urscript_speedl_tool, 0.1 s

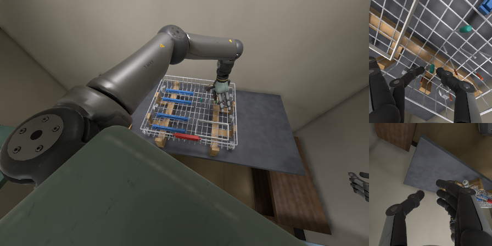R 613 467 61, -13 76 63, -91 16 -38, 25, tips 0 -22 145, 23 20 147, 0 21 146, -23 20 147. L 200 575 522, 4 99 -10, -33 10 94, 23, tips 0 21 145, 23 -103 129, 0 -20 146, -23 -101 130. Base. Camera 733, 0 85 53, 100 0 0

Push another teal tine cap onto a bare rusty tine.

speedl(in_tool([-0.005, 0.003, 0.000, 0.00, 0.00, 0.00]), a=5) # right
rq_move(204) # right
set_thumb([0.000, 0.000, 0.000]) # right
set_index([0.000, 0.000, 0.000]) # right
set_middle([0.000, 0.000, 0.000]) # right
set_ring([0.000, 0.000, 0.000]) # right
speedl(in_tool([0.000, 0.000, 0.000, 0.00, 0.00, 0.00]), a=5) # left
rq_move(209) # left
set_thumb([0.000, -0.012, 0.004]) # left
set_index([0.000, 0.000, 0.000]) # left
set_middle([0.000, 0.000, 0.000]) # left
set_ring([0.000, 0.000, 0.000]) # left
set_base([0.000, 0.000, 0.00])
